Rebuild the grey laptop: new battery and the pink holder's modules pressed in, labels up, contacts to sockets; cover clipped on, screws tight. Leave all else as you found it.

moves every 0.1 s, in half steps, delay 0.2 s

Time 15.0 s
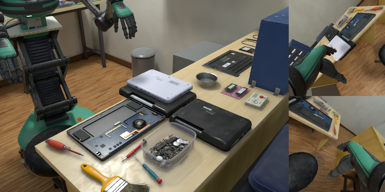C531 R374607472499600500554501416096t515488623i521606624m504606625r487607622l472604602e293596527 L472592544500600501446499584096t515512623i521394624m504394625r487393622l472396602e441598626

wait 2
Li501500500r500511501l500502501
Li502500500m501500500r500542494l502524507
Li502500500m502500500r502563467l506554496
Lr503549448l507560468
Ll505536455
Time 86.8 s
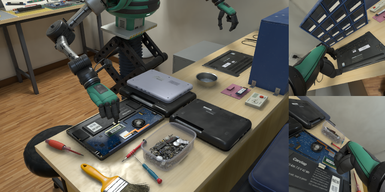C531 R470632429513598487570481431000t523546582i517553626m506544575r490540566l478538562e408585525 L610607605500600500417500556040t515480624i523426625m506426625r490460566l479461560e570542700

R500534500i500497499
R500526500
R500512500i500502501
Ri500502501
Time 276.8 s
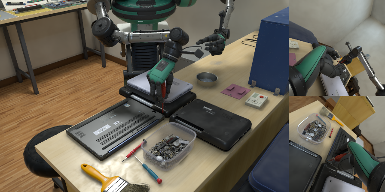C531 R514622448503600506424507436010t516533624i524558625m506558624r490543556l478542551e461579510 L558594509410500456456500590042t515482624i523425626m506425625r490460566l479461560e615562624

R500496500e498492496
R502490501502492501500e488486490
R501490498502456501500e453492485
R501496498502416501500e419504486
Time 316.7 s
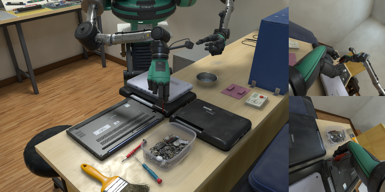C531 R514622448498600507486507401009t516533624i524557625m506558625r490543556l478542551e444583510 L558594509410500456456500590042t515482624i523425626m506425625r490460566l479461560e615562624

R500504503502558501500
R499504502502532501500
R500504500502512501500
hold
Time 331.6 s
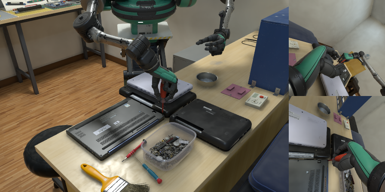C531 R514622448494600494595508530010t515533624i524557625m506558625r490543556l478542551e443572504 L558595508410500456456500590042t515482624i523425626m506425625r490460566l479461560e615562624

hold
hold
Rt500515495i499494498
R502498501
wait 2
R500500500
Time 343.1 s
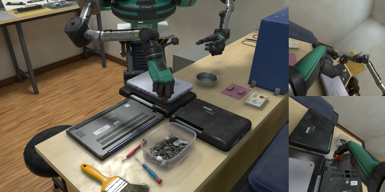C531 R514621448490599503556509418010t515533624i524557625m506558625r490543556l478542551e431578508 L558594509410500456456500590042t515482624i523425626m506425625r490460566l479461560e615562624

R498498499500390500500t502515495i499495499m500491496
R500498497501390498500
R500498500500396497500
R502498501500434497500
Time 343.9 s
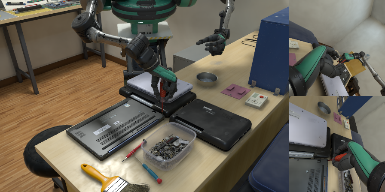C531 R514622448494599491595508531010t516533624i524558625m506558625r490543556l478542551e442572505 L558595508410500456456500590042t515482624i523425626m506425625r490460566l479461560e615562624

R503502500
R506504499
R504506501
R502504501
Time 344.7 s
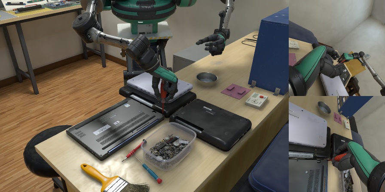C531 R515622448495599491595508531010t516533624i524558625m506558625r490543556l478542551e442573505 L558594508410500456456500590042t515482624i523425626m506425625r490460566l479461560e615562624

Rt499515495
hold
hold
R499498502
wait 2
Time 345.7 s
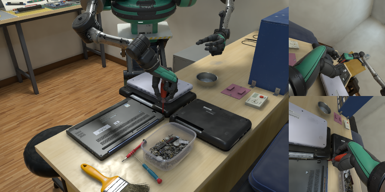C531 R515622448494599491595508531010t516533624i524558625m506558625r490543556l478542551e442573505 L558595508410500456456500590042t515482624i523425626m506425625r490460566l479461560e615562624

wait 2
R500502500500508500500
R500502500500520500500
R501502498500534500500
R500504497500548500500
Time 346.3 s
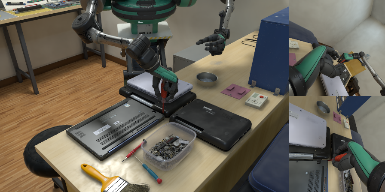C531 R515622448494599491596508527010t516533624i524557625m506558625r490543556l478542551e442573505 L558595509410500456456500590042t515482624i523425626m506425625r490460566l479461560e615562624

R500504497500560500500
R500504497500572500500
R500504497500580500500
R498506499500586500500
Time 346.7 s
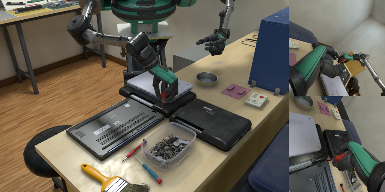C531 R515622448491599494599508490010t516533624i524557625m506558625r490543556l478542551e436576507 L558594509410500456456500590042t515482624i523425626m506425625r490460566l479461560e615562624

R498506499500586500500
R498506499500582500500
R498504499500572500500
R497504500500560500500
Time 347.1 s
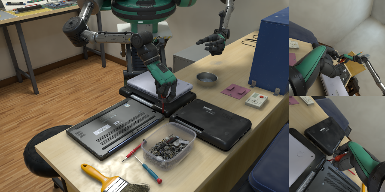C531 R515622447489599500576508435010t516533624i524557625m506558625r490543556l478542551e431578508 L558594509410500456456500590042t515482624i523425626m506425625r490460566l479461560e615562624

R497504500500542500500
hold
hold
hold
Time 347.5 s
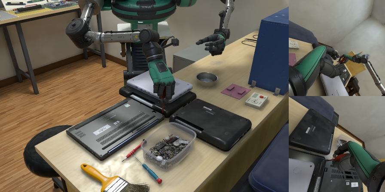C531 R515622447491600504547508412010t516533624i524557625m506558625r490543556l478542551e433580509 L558595509410500456456500590042t515482624i523425626m506425625r490460566l479461560e615562624

R500504500502504501500
R500506500502518501500
R499506502500534500500
R499504502500552500500
R499504502502568501500
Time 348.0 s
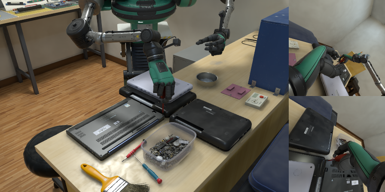C531 R515622447491599504542508410010t515533624i524557625m506558625r490543556l478542551e434580509 L558594509410500456456500590042t515482624i523425626m506425625r490460566l479461560e615562624

R498506499502586501500
R497506500502600501500
R497504503500604503500
R497504503500600503500
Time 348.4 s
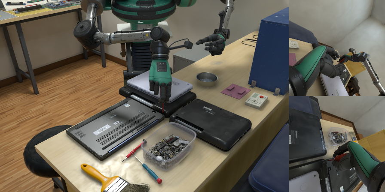C531 R514622447494599508496508400010t515533624i524557625m506558625r490543556l478542551e443581509 L558594509410500456456500590042t515482624i523425626m506425625r490460566l479461560e615562624

R499504502499584502500
R499504504500566500500
R499504504502540501500
hold
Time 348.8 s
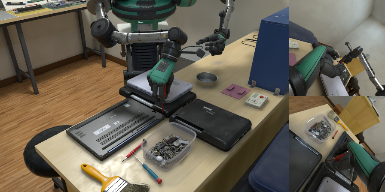C531 R514622447500600510433507426010t515533624i524557625m506558625r490543556l478542551e460580510 L558595509410500456456500590042t515482624i523425626m506425625r490460566l479461560e615562624

hold
hold
R500496500
R500490500500494500500e488488490
R500488500500456500500e445484476
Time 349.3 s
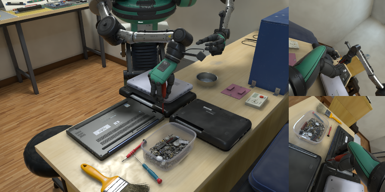C531 R514622448501600510421507439010t515533624i524557625m506558625r490543556l478542551e466578510 L558594509410500456456500590042t515482624i523425626m506425625r490460566l479461560e615562624

R500494500502416501500e409492476
R499500502502394501500
R500500503503390500500t501515495i499495498
R500500503501390498500
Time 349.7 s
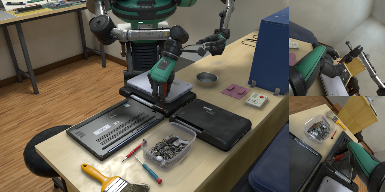C531 R514621448498600510443507418010t515533624i524557625m506558625r490543556l478542551e456576507 L558595508410500456456500590042t515482624i523425626m506425625r490460566l479461560e615562624

R502500501500390500500
R502498501500390500500
R502496501500390500500
R500498503500390497500
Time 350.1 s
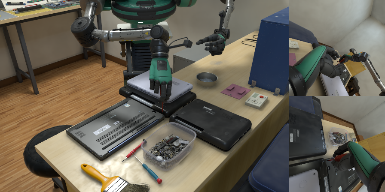C531 R514621448490599506519508402010t516533624i524557625m506558625r490543556l478542551e437577507 L558594508410500456456500590042t515482624i523425626m506425625r490460566l479461560e615562624

R500498500500390497500
R500498500500390497500
R498496499498388499500
R498498499498388499500
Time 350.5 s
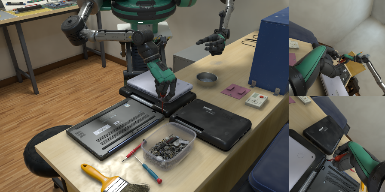C531 R514621448488599498583509445010t516533624i524557625m506558625r490543556l478542551e430576508 L558594508410500456456500590042t515482624i523425626m506425625r490460566l479461560e615562624

R500498500500396497500
R502498501500434497500
R502498501501476498500
hold
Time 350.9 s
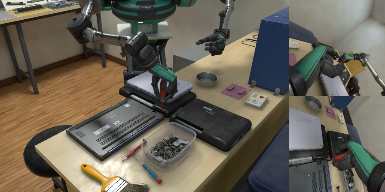C531 R514621448493599490598508520010t516533624i524557625m506558625r490543556l478542551e438573505 L558594508410500456456500590042t515482624i523425626m506425625r490460566l479461560e615562624

hold
R500500503500500500500
R499502504
R499504504
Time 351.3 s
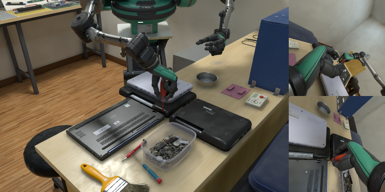C531 R514621448495599490595508530010t516533624i524557625m506558625r490543556l478542551e441572505 L558594508410500456456500590042t515482624i523425626m506425625r490460566l479461560e615562624

R499504502
hold
R500502500
hold
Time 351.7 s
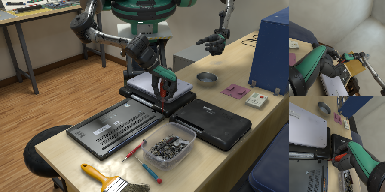C531 R514622449495599490595508530010t516533624i524557625m506558625r490543556l478542551e440573505 L558595508410500456456500590042t515482624i523425626m506425625r490460566l479461560e615562624

hold
R501498498
hold
R501498498
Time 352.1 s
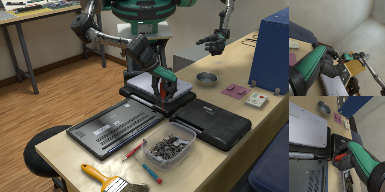C531 R514622448495599490595508530010t516533624i524557625m506558625r490543556l478542551e440573505 L558595508410500456456500590042t515482624i523425626m506425625r490460566l479461560e615562624

hold
hold
hold
R500500500500508500500
R501502498500520500500
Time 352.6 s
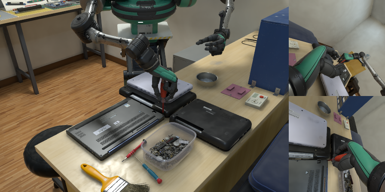C531 R515622448495599490595508530010t516533624i524557625m506558625r490543556l478542551e441573505 L558595508410500456456500590042t515482624i523425626m506425625r490460566l479461560e615562624

R501504498500534500500
R501506498500546500500
R501506498500560500500
R501506498500572500500
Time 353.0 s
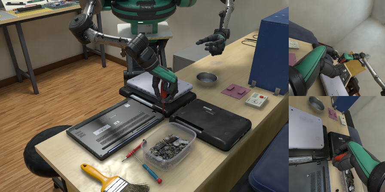C531 R515623448493599491599508513010t516533624i524557625m506558625r490543556l478542551e438574505 L558594509410500456456500590042t515482624i523425626m506425625r490460566l479461560e615562624

R501506498500580500500
R498506499502584501500
R498506499502586501500
R498506499500582500500
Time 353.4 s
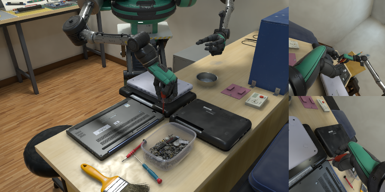C531 R515622447490599496592508461010t516533624i524557625m506558625r490543556l478542551e431576507 L558594509410500456456500590042t515482624i523425626m506425625r490460566l479461560e615562624

R497506500499572502500
R497506500499560502500
R500506500500540503500
R500506500502518501500
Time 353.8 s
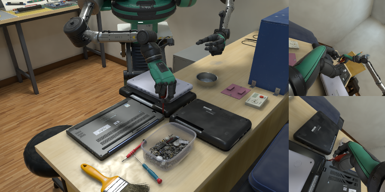C531 R515622447489599501557508419010t516533624i524557625m506558625r490543556l478542551e431578508 L558594509410500456456500590042t515482624i523425626m506425625r490460566l479461560e615562624

R499506502502506501500
hold
hold
R497506500502508501500
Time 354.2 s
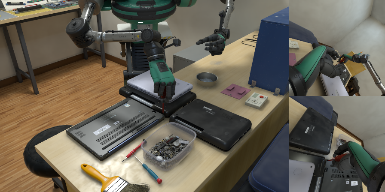C531 R515622447489599503546508412010t516533624i524557625m506558625r490543556l478542551e434579508 L558594509410500456456500590042t515482624i523425626m506425625r490460566l479461560e615562624

R498506499502524501500
R498506499502542501500
R497506500502560501500
R497506500500578503500
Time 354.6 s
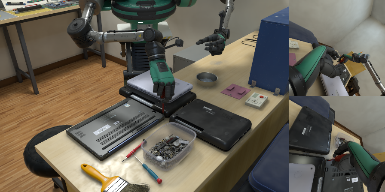C531 R515622447490599504535508407010t516533624i524557625m506558625r490543556l478542551e435579508 L558594509410500456456500590042t515482624i523425626m506425625r490460566l479461560e615562624

R497504500500594503500
R497504500500602500500
R497506500500602500500
R497506500500592503500
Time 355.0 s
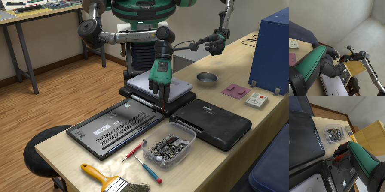C531 R514622447494599509477508403010t516533624i524557625m506558625r490543556l478542551e446580508 L558594509410500456456500590042t515482624i523425626m506425625r490460566l479461560e615562624

R497504503500576503500
R497504503502554501500
R499504502502526501500
R499504502502508501500
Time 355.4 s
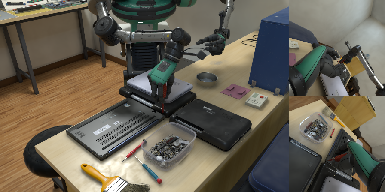C531 R514622447500599510426507433010t516533624i524557625m506558625r490543556l478542551e463578509 L558595509410500456456500590042t515482624i523425626m506425625r490460566l479461560e615562624

hold
hold
R499498502e498492496
R499492502502492501500e486488492
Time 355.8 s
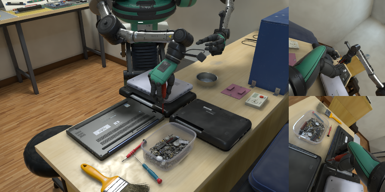C531 R514622447501599511421507439010t516533624i524557625m506558625r490543556l478542551e466577510 L558594509410500456456500590042t515482624i523425626m506425625r490460566l479461560e615562624

R500490500500456500500e447486480
R503496503500416500500e412496478
R500500503500394500500
R502500504502390501500
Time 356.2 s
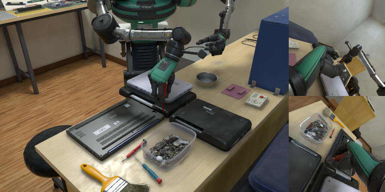C531 R514621447498599510436507424010t516533624i524557625m506558625r490543556l478542551e461575508 L558595508410500456456500590042t515482624i523425626m506425625r490460566l479461560e615562624

R502498504500390500500
R502498504501390498500
R502498504501388498500
R500498503500388497500
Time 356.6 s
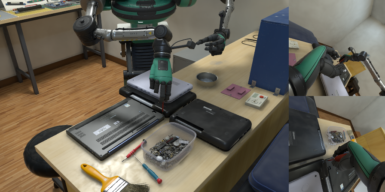C531 R515621448491599506509507401010t516533624i524557625m506558625r490543556l478542551e442576506 L558595508410500456456500590042t515482624i523425626m506425625r490460566l479461560e615562624

R500498503500390497500
R499498502500390497500
R500498500500392497500
R498498499500394497500
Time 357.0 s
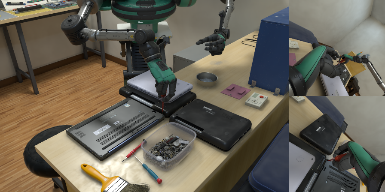C531 R515622448488599499577508437010t516533624i524557625m506558625r490543556l478542551e430575508 L558594509410500456456500590042t515482624i523425626m506425625r490460566l479461560e615562624

R500498500503394497500
R500498500503396497500
R502498501501430496500
R502498501500472497500
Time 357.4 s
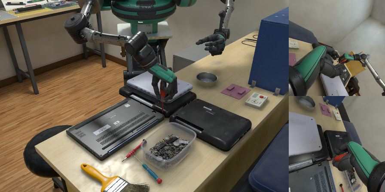C531 R514622448493599493599507509010t516533624i524557625m506558625r490543556l478542551e434574506 L558594508410500456456500590042t515482624i523425626m506425625r490460566l479461560e615562624

R500498500500494500500
R500498500
hold
hold
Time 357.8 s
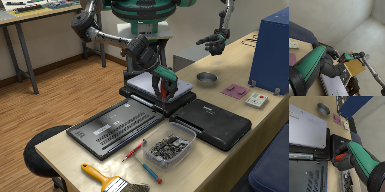C531 R515622448497600491595506531010t516533624i524557625m506558625r490543556l478542551e441572505 L558594508410500456456500590042t515482624i523425626m506425625r490460566l479461560e615562624

R497500497
R495502496
R497502497
R500504500
R499504502
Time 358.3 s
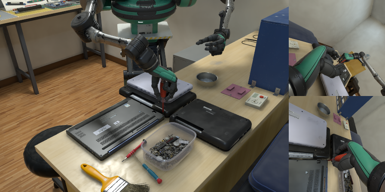C531 R514622448496600492595506531010t516533624i524557625m506558625r490543556l478542551e441572505 L558595508410500456456500590042t515482624i523425626m506425625r490460566l479461560e615562624

hold
hold
R500500500
Rt501518494m499490495
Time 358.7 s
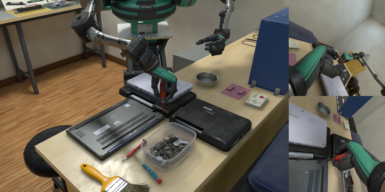C531 R514622448497600492595506531010t516533624i524557625m506558625r490543556l478542551e441572505 L558595509410500456456500590042t515482624i523425626m506425625r490460566l479461560e615562624

R501504498t502525490i498491497m499486493
R501506498500504500500t502526489m499486492
R501508498499524502500t502526489i498490496
R501510498499548502500m500486493
R501510498500560500500
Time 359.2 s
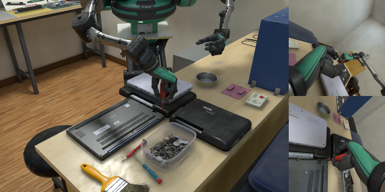C531 R514623448496600492595506530009t516534624i524557625m505557624r490543556l478542551e441572505 L558594509410500456456500590042t515482624i523425626m506425625r490460566l479461560e615562624

R501512498500564500500
R500512500500564500500
R499512502500564500500
R499514502501564498500
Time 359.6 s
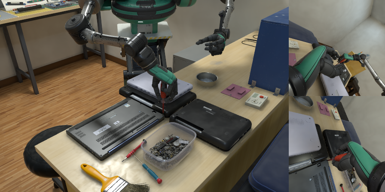C531 R515623447493599493599507491009t517533624i525557625m507557624r490543556l478542551e434575507 L558594509410500456456500590042t515482624i523425626m506425625r490460566l479461560e615562624

R499514502503564500500
R499514502502564501500
R500514503502564501500
R500514503502564501500t500526490
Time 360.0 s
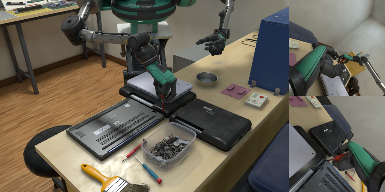C531 R515623447491600497585506448009t517533624i525557625m507557624r490543556l478542551e429576508 L558594509410500456456500590042t515482624i523425626m506425625r490460566l479461560e615562624

R499514502502562501500
R500512503500542500500
hold
hold
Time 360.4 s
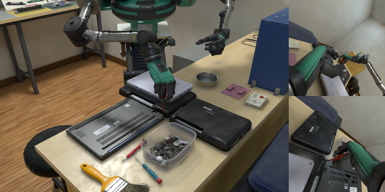C531 R515623447490600501553506416009t517533624i525557625m507557624r490543556l478542551e432578508 L558594509410500456456500590042t515482624i523425626m506425625r490460566l479461560e615562624

hold
R499510502
R497506500
hold
R497506500
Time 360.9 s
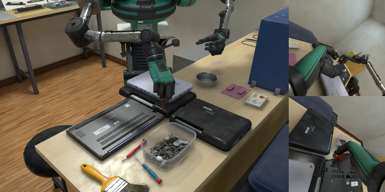C531 R515622447491600501547506412009t517533624i525557625m507557624r490543556l478542551e432579508 L558594509410500456456500590042t515482624i523425626m506425625r490460566l479461560e615562624

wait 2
R499502502
R499500502
R497500500
Rt499526489i497490497m498485492
R497502500
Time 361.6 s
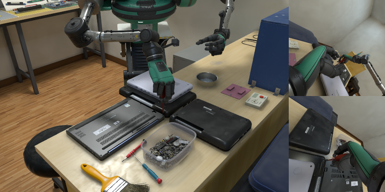C531 R514622448491600502547506412009t517534624i525557625m507557625r490543556l478542551e432579508 L558595508410500456456500590042t515482624i523425626m506425625r490460566l479461560e615562624

hold
hold
Ri498490496m502488493
R500500500
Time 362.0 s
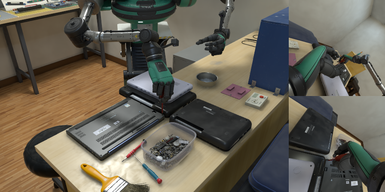C531 R514622448491600502547506412008t515534624i524557625m504556624r490543556l478542551e432579509 L558594509410500456456500590042t515482624i523425626m506425625r490460566l479461560e615562624

R502498501
R505500504m499485492
Rt500522491i497492496m499487493
R503502503t500518494i498494498m500489495
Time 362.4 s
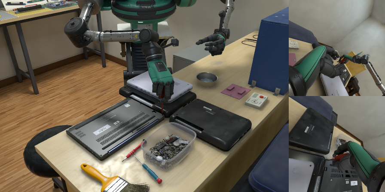C531 R514622448490600502547506412009t515534624i525557625m506558625r490543556l478542551e432579508 L558595508410500456456500590042t515482624i523425626m506425625r490460566l479461560e615562624

hold
Rt501519493i498493498m500488494
Rt501522491i498492497m499487493
Rt502525490i498490497m499485493
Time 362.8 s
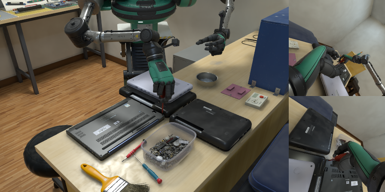C531 R514622448490600502547506412009t515534624i524557625m506558625r490543556l478542551e432579508 L558594509410500456456500590042t515482624i523425626m506425625r490460566l479461560e615562624

Rt502526489i498490496m499485492
hold
R498498499
R500498500
